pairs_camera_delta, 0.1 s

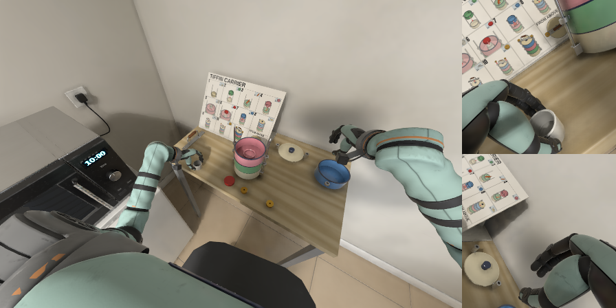R 314 -24 467, 6 39 92, 12 -92 38, 25, tips 13 20 104, 17 58 105, 4 58 106. L -155 48 716, 28 67 69, -53 71 -47, 36, tips 12 -15 105, 18 -63 106, 4 -63 106. Base. Head 20 47. Camera 593, -1 -66 -75

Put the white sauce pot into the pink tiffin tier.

R: grip=+1 thumb thumb_x=+0 thumb_y=+1 thumb_z=-1 index index_x=+0 index_y=+1 index_z=+0 | L: position x=+0 y=+0 z=+0 grip=-17 thumb thumb_x=+2 thumb_y=-16 thumb_z=-4 index index_x=-1 index_y=+12 index_z=-3 middle middle_x=+0 middle_y=+6 middle_z=-2 | base forward=+0 left=+0 turn_left=+0.0 | head pan=-0.1 tilt=+0.0
